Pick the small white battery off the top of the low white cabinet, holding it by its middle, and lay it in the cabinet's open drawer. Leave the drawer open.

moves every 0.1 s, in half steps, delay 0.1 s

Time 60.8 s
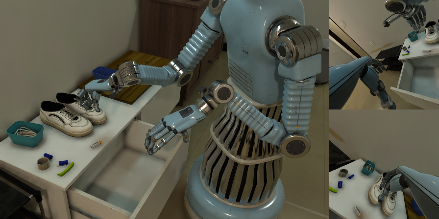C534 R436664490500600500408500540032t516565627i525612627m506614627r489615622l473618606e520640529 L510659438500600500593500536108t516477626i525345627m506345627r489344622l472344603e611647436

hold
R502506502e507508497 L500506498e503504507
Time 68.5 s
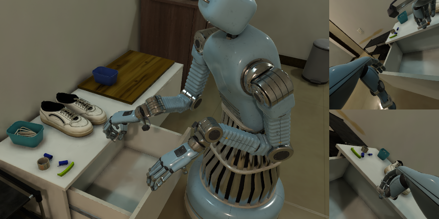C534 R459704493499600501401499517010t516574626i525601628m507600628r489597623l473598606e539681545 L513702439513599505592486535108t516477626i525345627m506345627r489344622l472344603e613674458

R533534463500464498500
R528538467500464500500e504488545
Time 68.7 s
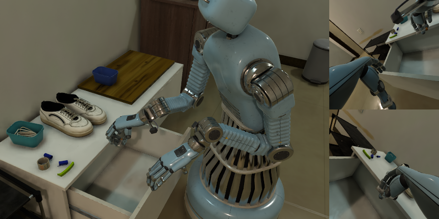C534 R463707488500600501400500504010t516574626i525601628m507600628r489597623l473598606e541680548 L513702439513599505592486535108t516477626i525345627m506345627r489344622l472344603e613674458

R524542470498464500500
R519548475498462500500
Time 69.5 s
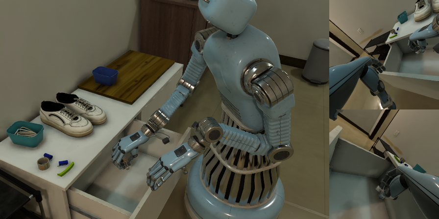C534 R469729479500600501413500450010t516574626i525601628m507600628r489597623l473598606e536674565 L513702439513599505592486535108t516477626i525345627m506345627r489344622l472344603e613674458

R495564495498464500500
R495570495498464500500
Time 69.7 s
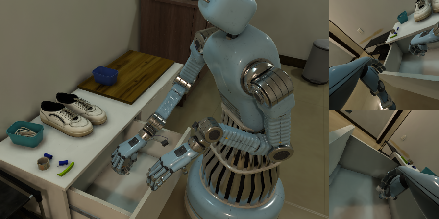C534 R469737478500600501421500438010t516574626i525601628m507600628r489597623l473598606e531672567 L513702439513599505592486535108t516477626i525345627m506345627r489344622l472344603e613674458

R493576495498466500500
R493588495500476500500
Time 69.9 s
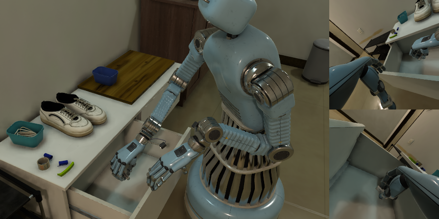C534 R469745477500600500430500428010t516574626i525601628m507600628r489597623l473598606e526670568 L513702439513599505592486535108t516477626i525345627m506345627r489344622l472344603e613674458

R492596497500488500500
R495596495
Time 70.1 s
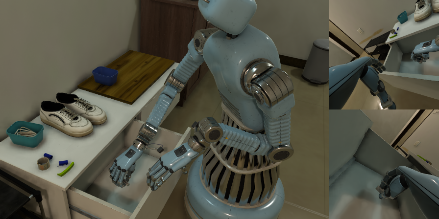C534 R468755476500600501436500423010t516574626i525601628m507600628r489597623l473598606e521670565 L513702439513599505592486535108t516477626i525345627m506345627r489344622l472344603e613674458

R494586497
R496566497
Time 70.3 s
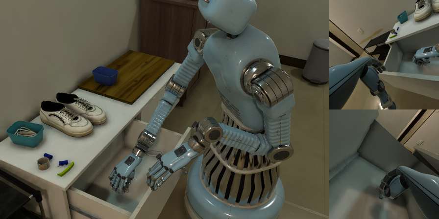C534 R468765476500600500437500422010t516574626i525601628m507600628r489597623l473598606e522673558 L513702439513599505592486535108t516477626i525345627m506345627r489344622l472344603e613674459

R498544500
R502524500
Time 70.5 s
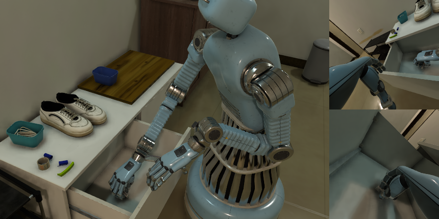C534 R468772476500600500437500422010t516574626i525601628m507600628r489597623l473598606e523676551 L513702439513599505592486535108t516477626i525345627m506345627r489344622l472344603e613674459

hold
hold
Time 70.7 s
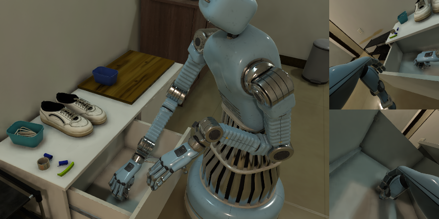C534 R468772475500600500437500422010t516574626i525601627m507600628r489597623l473598606e523676549 L513701439513599505593486535108t516477626i525345627m506345627r489344622l472344603e613674459

hold
R501510504t501503499
Rt500501500i500499500m500499500
Rt500499500i500501500m500501500r500501500l500501500
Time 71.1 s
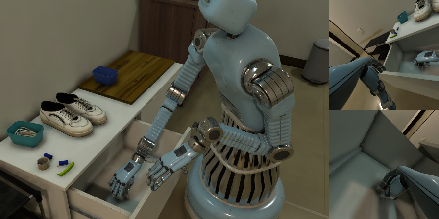C534 R468772475500600500437500422010t516574626i525601627m507600628r489597623l473598606e523676549 L513702439513599505592486535108t516477626i525345627m506345627r489344622l472344603e613674458

Rt500497500i500504500m500503500r500504500l500504500
Rt500495502i500506500m500506500r500506500l500506500
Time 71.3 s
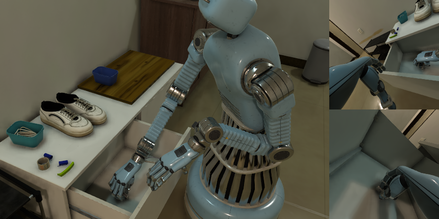C534 R468772475500600500437500422011t515573626i525602627m507601628r489598623l473598606e523676549 L513702439513599505592486535108t516477626i525345627m506345627r489344622l472344603e613674458

R501508504t500484501i501518500m500520499r500517500l499521501
R501506504t502484501i500521500m500520500l500519500
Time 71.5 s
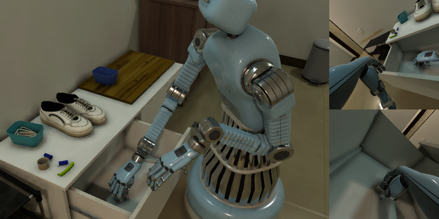C534 R467772475500600500437500422016t515573626i525606627m507604628r489602623l473603606e523676549 L513702439513599505592486536108t516477626i525345627m506345627r489344622l472344603e613674458

R503500507t503489499i500512500m500513499r500513500l501515500
R501486506i499502500m500502500r500508499l501507499
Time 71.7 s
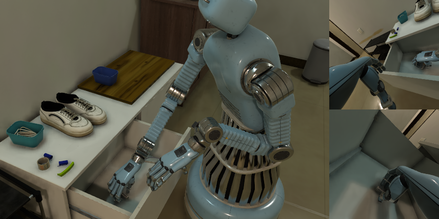C534 R468772475500600500437500422042t517562626i525621627m507620627r489614623l472618607e523676549 L513702439513599505592486536108t516477626i525345627m506345627r489344622l472344603e613674458

R498468502t501501500
R498442498t498496502i500498500
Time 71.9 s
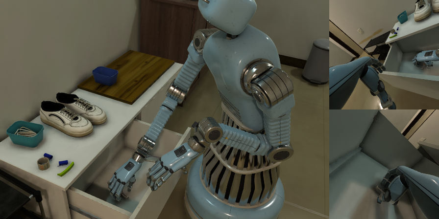C534 R468770476500600500437500422044t518560626i525621627m507620627r489619623l473622607e523676551 L513702439513599505592486535108t516477626i525345627m506345627r489344622l472344603e613674459

R502420500t498499502
R502408500t498498500e472462562
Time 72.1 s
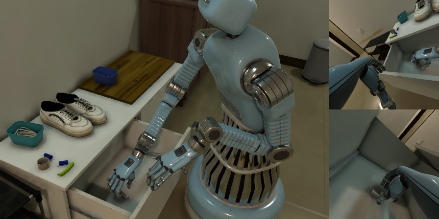C534 R467763476500600500437500423046t517557629i525620627m507619627r489620622l473623606e522674556 L513702439513599505592486535108t516477626i525345627m506345627r489344622l472344603e613674459

R502408500t500503498e468460555
R500406500e471460548
